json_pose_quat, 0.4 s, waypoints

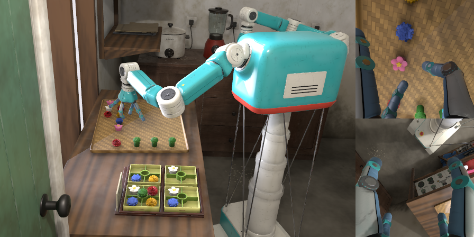R 353 21 280, 0 0 -100, 0 100 0, 126, tips 0 -73 123, 72 0 123, 0 72 123, -72 0 123. L 224 659 80, 8 5 -100, 67 -74 2, 37, tips 0 25 123, 92 0 112, 0 -26 124, -90 0 114. Base. Camera -1272 978 792, 84 -32 -43, -33 -94 5
{"right": {"position": [0.353, 0.021, 0.280], "rotation": [0.001, 0.000, -1.000, 0.000], "gripper": 0.126, "thumb": [0.000, -0.073, 0.123], "index": [0.072, 0.000, 0.123], "middle": [0.000, 0.072, 0.123], "ring": [-0.072, 0.000, 0.123]}, "left": {"position": [0.224, 0.659, 0.080], "rotation": [0.008, -0.931, -0.361, -0.046], "gripper": 0.037, "thumb": [0.000, 0.025, 0.123], "index": [0.092, 0.000, 0.112], "middle": [0.000, -0.026, 0.124], "ring": [-0.090, 0.000, 0.114]}, "base": [0.000, 0.000, 0.000]}

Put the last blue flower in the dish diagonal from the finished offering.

{"left": {"position": [0.288, 0.673, 0.081], "rotation": [0.013, -0.925, -0.376, -0.055], "index": [0.096, 0.000, 0.108], "middle": [0.000, -0.026, 0.123], "ring": [-0.095, 0.000, 0.110]}}
